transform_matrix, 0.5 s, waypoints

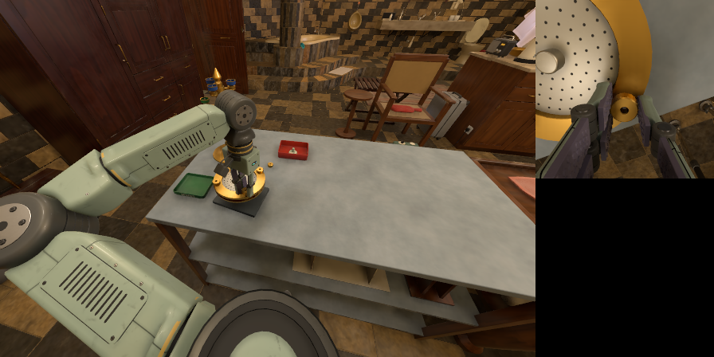R 615 43 120, -1 0 -100, -62 -78 0, 23. Base. Head -3 44. Camera 238 -4 524, 72 -4 -69, -5 -100 0
matrix: 0.782 -0.624 -0.006 0.615 -0.624 -0.782 -0.001 0.043 -0.004 0.004 -1.000 0.120; gripper: 0.023
base: 0.000 0.000 0.000
head: -0.055 0.766

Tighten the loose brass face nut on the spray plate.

matrix: 0.794 -0.608 -0.006 0.616 -0.608 -0.794 -0.001 0.043 -0.004 0.004 -1.000 0.121; gripper: 0.033
head: -0.056 0.765
